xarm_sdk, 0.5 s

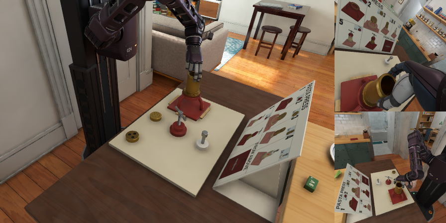R 462 -90 1023, 0 0 -100, 44 -90 0, 63, tips 12 2 104, 20 77 105, 5 77 106, -8 34 55, -18 33 50. Base. Camera 620 -891 1449, -25 75 -61, 93 36 7
arm.set_servo_cartesian([462.4, -89.6, 1022.8, 180.0, -0.2, 26.3])
arm.set_gripper_position(661)
arm.move_thumb(12.4, 1.8, 104.3)
arm.move_index(19.8, 77.0, 105.3)
arm.move_middle(4.9, 77.3, 105.6)
arm.move_ring(-8.2, 33.9, 54.8)
arm.move_little(-17.8, 32.5, 49.6)
base.move(0.0, 0.0, 0.0)

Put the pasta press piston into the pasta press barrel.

arm.set_servo_cartesian([489.0, -141.6, 1071.3, 180.1, -0.3, 40.3])
arm.set_gripper_position(377)
arm.move_thumb(12.5, 14.0, 104.4)
arm.move_index(19.8, 63.1, 105.4)
arm.move_middle(4.9, 62.2, 105.6)
arm.move_ring(-8.2, 34.0, 55.3)
arm.move_little(-17.3, 32.7, 49.3)
base.move(-0.2, -0.1, 0.0)
